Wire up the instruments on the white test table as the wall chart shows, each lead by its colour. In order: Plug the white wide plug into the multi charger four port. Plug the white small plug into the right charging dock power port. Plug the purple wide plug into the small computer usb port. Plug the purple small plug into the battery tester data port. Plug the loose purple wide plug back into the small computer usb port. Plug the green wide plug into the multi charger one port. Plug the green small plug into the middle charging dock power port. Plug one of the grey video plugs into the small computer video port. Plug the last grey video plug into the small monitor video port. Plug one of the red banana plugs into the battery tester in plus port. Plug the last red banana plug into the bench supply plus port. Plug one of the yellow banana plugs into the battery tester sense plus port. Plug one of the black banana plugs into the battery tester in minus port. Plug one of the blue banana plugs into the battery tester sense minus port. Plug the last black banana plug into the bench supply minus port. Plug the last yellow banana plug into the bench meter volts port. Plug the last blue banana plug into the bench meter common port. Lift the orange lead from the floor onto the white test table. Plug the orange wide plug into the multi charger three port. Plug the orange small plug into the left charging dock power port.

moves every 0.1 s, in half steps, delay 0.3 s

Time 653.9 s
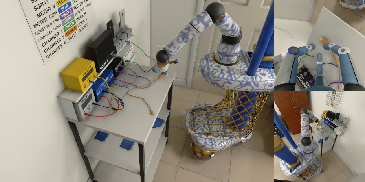C542 R527719536500581559466555424027t500479646i519511647m481511646e587615510

R500528507505516477500t500499501i502501501
R502528506503512483500
R501524504501506492500
R501520502
R501512502
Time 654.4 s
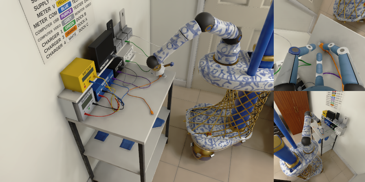C542 R528725537525575561468566432024t500480647i517510647m483510646e576626510

R501508502
hold
Ri500501500
Rm499501501
hold
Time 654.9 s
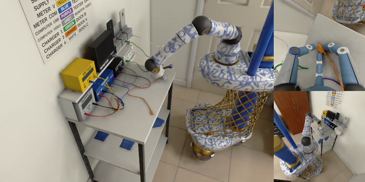C542 R528729538528574561469567433024t500480647i518509646m483510646e573631510

Rt500504500i498501501m501500501
Rt500506500i496499501m504499501
R500502503t500506499i495499500m504498500
R500502503499502498500t500506500i495498500m505498500
R502502503t500505500i499501500m501500500
R501502502500500500500t500505500
Rt500505500
Rt500505500
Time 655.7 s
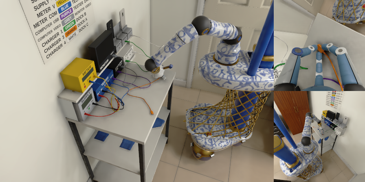C542 R528729538528575560469567432015t500486647i515507647m485507647e573631510

Rt500502499i498501499m502501499
Rt500502498i493498497m507498497
Rt500503497i491497496m509497496
hold
R500494500t500503498i491497496m509497496
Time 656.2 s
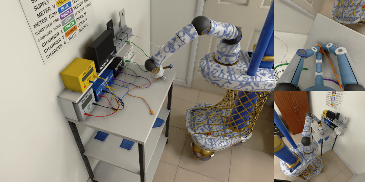C542 R528729538528574561469567432010t500494647i515507647m485507647e573631510

R500486500502500499500t500502499
R501480502
R500478500i490498496m510497496
R500472500
R500470500
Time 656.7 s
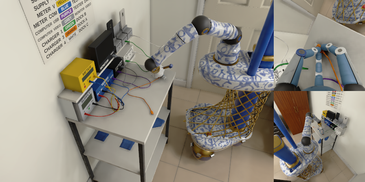C542 R528728538528574561469567433006t500497644i514505646m486505646e573631510

R501480502
Rm510498496
hold
R500500500
R500500500500498500500
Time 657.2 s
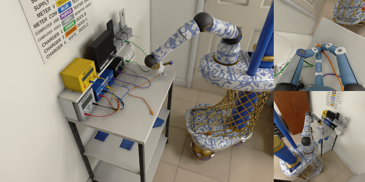C542 R529722538528574561469567433005t500497644i514505646m486505646e575627511

R501498502500492500500
R505496507498484501500t500500501m510499496
R506492513497470502500
R508490519498456504500i491499496
R505488521498450504500
R502490523497448502500
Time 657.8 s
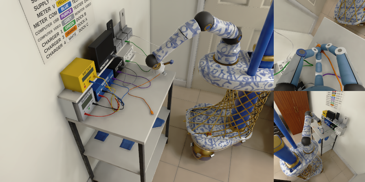C542 R529722539526574562472567432005t500497644i514505646m486505646e576625511

R497492524497448502500m509498496
R497494524497450502500
R495496523497448502500
R492496523497448502500
R491496521494448502500
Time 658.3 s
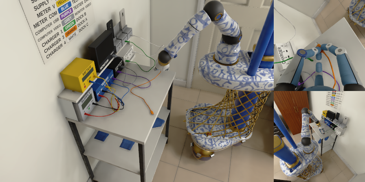C542 R528720545495576564503564424005t500497644i514505646m487506646e587613513

R489498520494450502500m509499496e530478508
R488498521496450501500e524484500
R488498521496448501500e522494489
R486500522494448499500m510498496e523516452
R489504522495450496500i491500497e523564391
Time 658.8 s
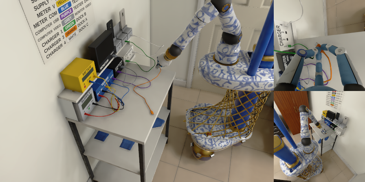C542 R525719550466579552537562430005t500497644i514505646m486506646e595605517

R485496518496454501500e511584384
R485490513496456501500e495572423
R484492512497466502500i490499496
R490498510498480501500
R495498503500490503500
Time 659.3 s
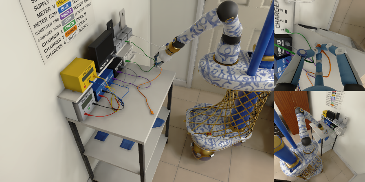C542 R521720555449581528565558451005t500497644i514505646m486506646e600613501

Ri490500496
Rt500501499i491497496m509497496
hold
R498500501
R495500506
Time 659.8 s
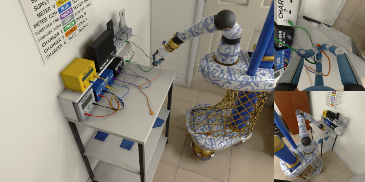C542 R519719557444581518572558463005t500497644i514505646m486506647e597619497

R487500516500498500500
R475500530498496501500
R466500541497494500500
R462500547497492500500
R460502548498492501500
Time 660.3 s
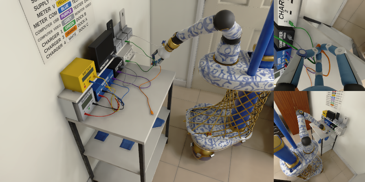C542 R517719558444581517572558463005t500497644i514505646m486506646e595620498

R460502548497494502500
R460502548497494502500e449522536
R459500546498492501500e452522536
R458500544498492501500e456520538
R455502544498494501500
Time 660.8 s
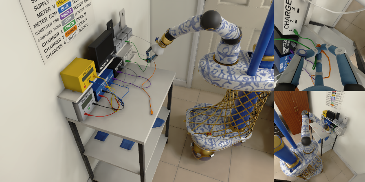C542 R507719570443581512574558466005t500497644i514505646m486506646e582623507

R455502544498496501500
R454502539
R453502538
R457502533
R465502523
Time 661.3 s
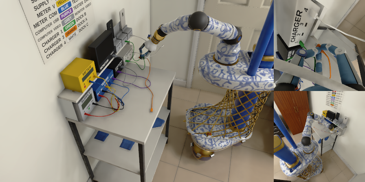C542 R496720581442581507576557469005t500497644i514505646m486506646e570628517

R475500513
R484500509
R491498504
hold
hold
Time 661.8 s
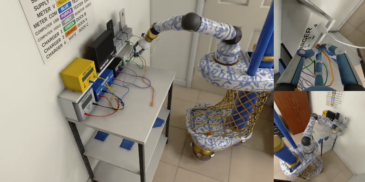C542 R485721588442581507576557469005t500497644i514505646m486506646e564633525

hold
R499504506499502506500
R495508511499504508500
R494510512500504507500
R494506509
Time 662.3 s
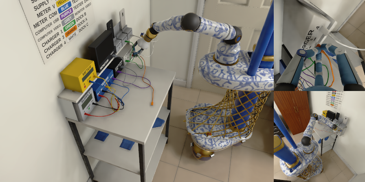C542 R484721589441581507576558469005t500497644i514505646m486506646e563633526

hold
hold
hold
hold
hold
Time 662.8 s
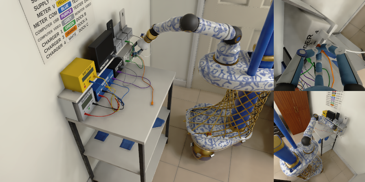C542 R483722591438578508572561468005t500497644i514505646m486506646e562635527

hold
R497500502
R494500502
R494500502
R496498501e498508497
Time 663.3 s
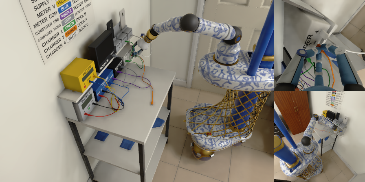C542 R483722591438578508572561468005t500497644i514504646m486506646e562635527

R495498503
R494500502
hold
hold
hold
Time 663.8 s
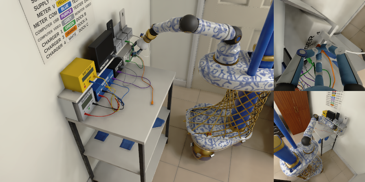C542 R482722591438578508572561468005t500498644i514505646m486506646e562636527

hold
R497502500505506497500t500501499i489497495m511496495
R496500498509510496500t500503498i486495493m513494493
Rt500504498m514494493
R496500501
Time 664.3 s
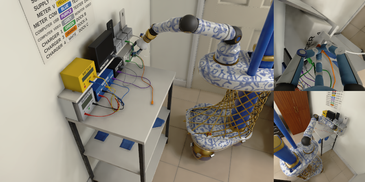C542 R482722591438578508572561468005t500498643i514505646m487506647e561636527

R495502503
R494502502t500502499
hold
hold
hold
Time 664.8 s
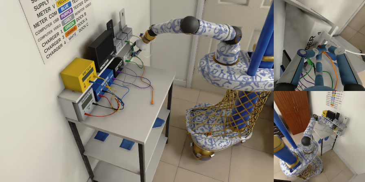C542 R481722591440579514572561467001t500500642i512505645m488505646e562637524

hold
R500500500
hold
hold
hold
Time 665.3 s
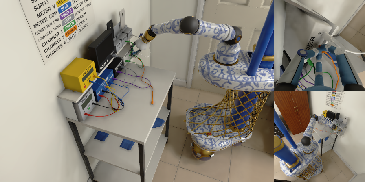C542 R480722591440579514572561467001t500500643i512505645m488505646e562637524

hold
hold
hold
hold
hold
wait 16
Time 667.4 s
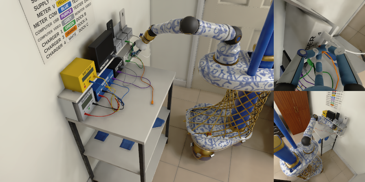C542 R481722591440579514572561467001t500500643i512504645m489504646e562637524

hold
hold
hold
hold
hold
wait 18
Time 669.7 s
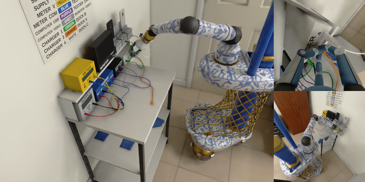C542 R481722591440579514572561467000t500500643i511505645m489504646e562637524

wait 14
R508498494m511496494
R518498487t500501500i490496495m510496495
R534496471i491497496m509497495
R546494458t500501500
R551494444t500501500m509497496
R550496443
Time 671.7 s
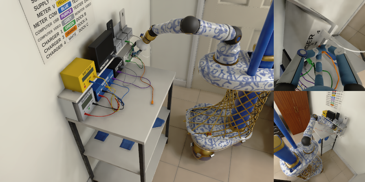C542 R482722590440579514572561467000t500499643i511504645m489504646e563636523

R547498442e541482451
R547498442t500496503i501503501m500503501
R547500442t500499503
R548504444m500502500
R550506445t500501501i499501500m502500499
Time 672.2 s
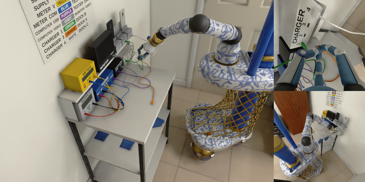C542 R495721577440578514572561467001t500499644i511504646m489504646e573630511

R552510449t500502499i494497498m507496497
R548514457t500505497i490495495m511494495
R542516466i490495495e532510465
R529514479t500505497
R518512487
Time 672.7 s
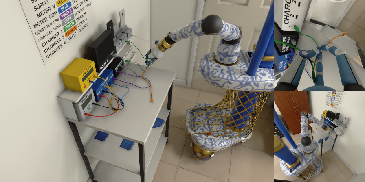C542 R508722562440579514572561467002t500499646i512507647m489506647e585626500

hold
hold
hold
hold
R500500500
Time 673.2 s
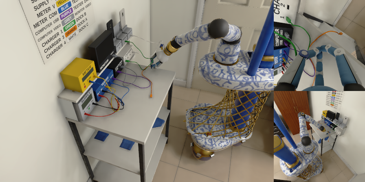C542 R515725557440579514572561467000t500499646i509506646m491506646e590628494

hold
hold
hold
hold
hold
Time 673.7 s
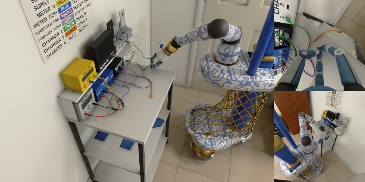C542 R515725557440579514572561467000t500499646i509506646m491506646e590628494

hold
hold
hold
hold
hold
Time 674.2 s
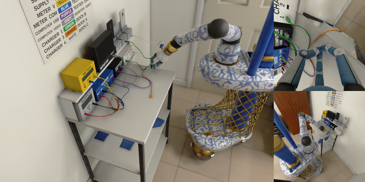C542 R515725557440579514572561467000t500499646i509506646m491506646e590628494

hold
hold
hold
hold
R504498502498506497500t500504497i493496496
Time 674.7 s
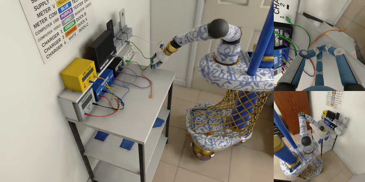C542 R515725557440579514572561467000t500499646i509506646m491506646e590628494

R508494504497512492500t500498499i497498498m504497497
R513488508494518487500t500487501i504502500m496502499
R515486511491524484500t500484501i509506501m490506501
R514486512491526484500t500483501i509506501
R514488512492522486500i507504501m493504501
R512490511494520487500m497502500
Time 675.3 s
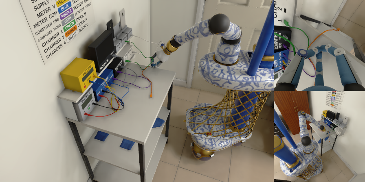C542 R517724558445582517572556460003t500495645i510505645m490505646e591622499

R514492512494520487500t500498500
R516494516491524487500
R523494518487530485500
R530498525481542479500
R535504532474550477500
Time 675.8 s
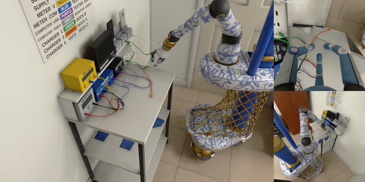C542 R520721561459589520568545442028t500478646i519511647m481511647e592610511

R535514536469556477500
R535524536465558481500
R530534532462560485500
R524542530460558489500
R516548526459558494500
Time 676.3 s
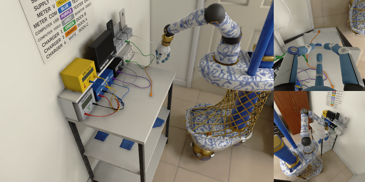C542 R528722568481597514546521414029t500477646i520511647m480511647e586617509

R513552522460558499500e441530576
R509554520461558503500e447532577
R503556518461556508500e452534581
R493566517471544508500
R483578517483528507500
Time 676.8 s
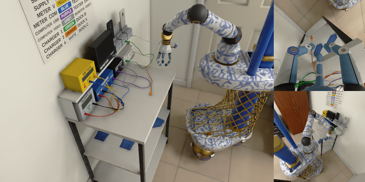C542 R535734575490598485495484401029t500477646i520511647m480511647e570623526

R465584517492514506500
R454582518
R447564515e473566517
R450542513
R461524510
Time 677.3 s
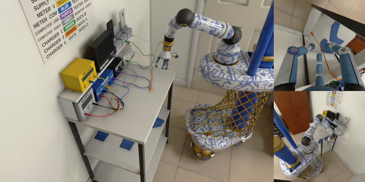C542 R531752578477592469464462415029t500477646i520511647m480511647e558636543

R474512508
R488504504
hold
hold
hold
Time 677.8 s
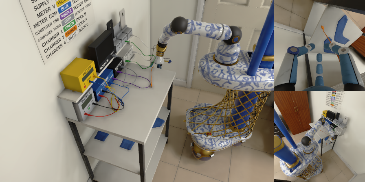C542 R520763582477592468464462415029t500477646i520511647m480511647e553648547

hold
hold
hold
hold
hold
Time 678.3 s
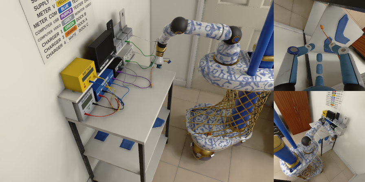C542 R519763582476592469465462415029t500477646i520511647m480511647e553648547

hold
hold
hold
hold
hold
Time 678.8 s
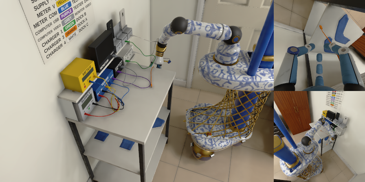C542 R519763582476592469465462415029t500477646i520511647m480511647e553648547

hold
hold
hold
hold
hold
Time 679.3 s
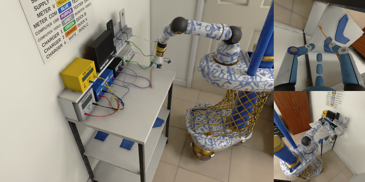C542 R519763582476592469465462415029t500477646i520511647m480511647e553648547

hold
R500508500499504498500
R501532502498512497500e497510520
R506562501497526495500e494516543
R510588498493540493500e493524563
R512600489490552493500e497528578
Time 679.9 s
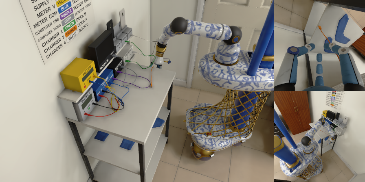C542 R519764582476592469462462416029t500477646i520511647m480511647e553648547

R509598481489558491500e502530587
R506584474489560488500e507526583
R502564472488556486500e510522574
R500542476489544491500e511520561
R500524483491528494500e509512540
